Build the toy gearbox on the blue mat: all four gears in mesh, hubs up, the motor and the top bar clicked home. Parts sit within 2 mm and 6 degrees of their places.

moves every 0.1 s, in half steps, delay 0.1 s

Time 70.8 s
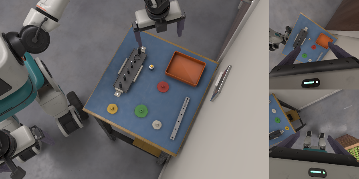C570 R416713276500600500415500447128e346659252 L513730377507600503598493518128e457682427

L489558514500528506500e503552514
L487556505500528506500e505548510
L489554498500528506500e504544507
L490550493500530506500e510546501
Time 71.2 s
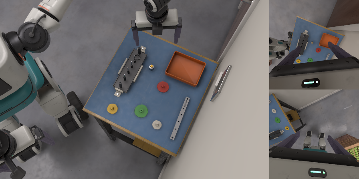C570 R416713276500600500415500447128e346659252 L511742380503600501600497497128e457692430

L491544489500528503500e507542501
L491538483500528503500e508540500
L491534483500526503500e508534497
L492530482499524501500e510532495
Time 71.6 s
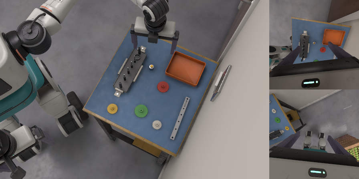C570 R416713276500600500415500447128e346659252 L509751377500600501597500475128e459701430

L494526483499522501500e508528497
Re500500500 L495520482500520500500e507522496
L495518485500516500500e505522494
L497514489500512500500e504518496
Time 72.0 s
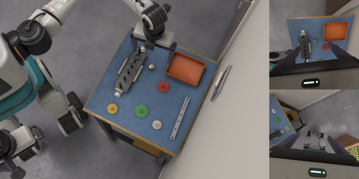C570 R416713276500600500415500447128e346659252 L508757373500600501591500459128e461707429

L497510492500510500500e503508497
L498506493500508500500e503504500
Re500506503 Le500504500
hold
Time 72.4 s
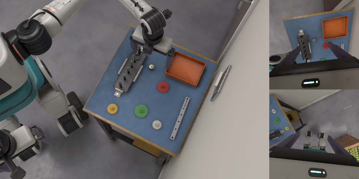C570 R416714276500600500415500447128e346660252 L507759371500600501589501454128e461708428

L501500499
hold
hold
L500506500499500499460
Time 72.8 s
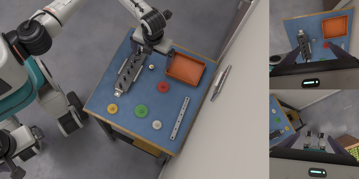C570 R416714276500600500415500447128e346659252 L507759371500600501589500454128e461708428

L500514500497500500460
L499526501499500501460
L500534500500500500500
L500542500501500499460
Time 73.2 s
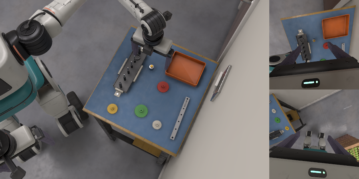C570 R416713276500600500415500447128e346659252 L507763371500600500589500454100e460708429

L500548500500500500460
L500538500499500499463
L500524500
L500510500500500500500
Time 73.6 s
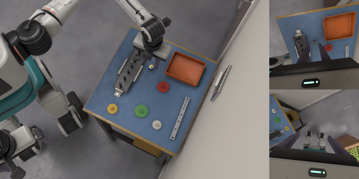C570 R416713276500600500415500447128e346659252 L507772371500600500589499454034e459707430

L500502500
hold
hold
L502512504
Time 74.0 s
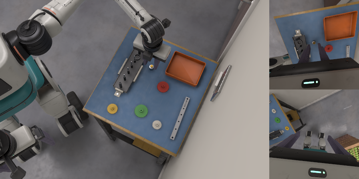C570 R416713276500600500415500447128e346659252 L507773371500600500589500453034e459707429

L503524506
L504530507e499506501
Re500500500 L504532504e500508500
L501532501
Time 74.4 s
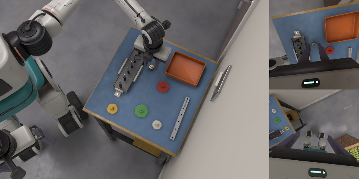C570 R416713276500600500415500447128e346660252 L508779373500600500589500454034e459708430

L501528499
L500518500
L500506500
hold
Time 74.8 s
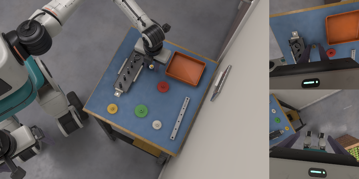C570 R416714276500600500415500447128e346659252 L508783372500600500589500453034e459708429

L500500500500500500466
hold
hold
hold
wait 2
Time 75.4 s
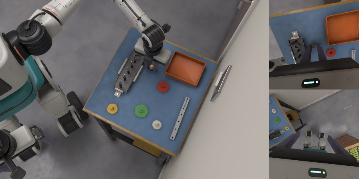C570 R416713276500600500415500447128e346659252 L508783372500600500589500453018e459708429

L500498500
L500486500
L499470501
L496444504
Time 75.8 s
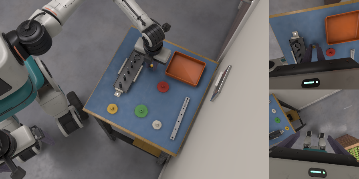C570 R416713276500600500415500447128e346659252 L508778373500600500589500454018e459708430

L489426509
L468426525e469510521
L449440540e451512531
L442458544e440494537
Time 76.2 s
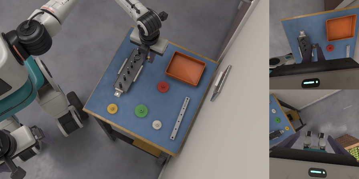C570 R416713276500600500415500447128e346659252 L502764377501600499589499453018e452709434

L446476543e442484533
L461496529
L479512516
L492514506
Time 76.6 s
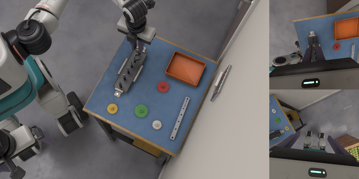C570 R416713276500600500415500447128e346659252 L493763384500600500588500453018e443707439

hold
hold
hold
L501512499
L501528499
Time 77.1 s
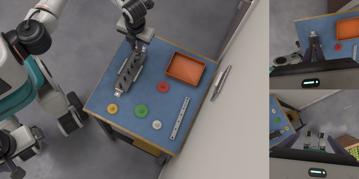C570 R416713276500600500415500447128e346659252 L493764384500600500589500453018e443707439

L500546500
L500556500
L500550500
L500536500e494510503
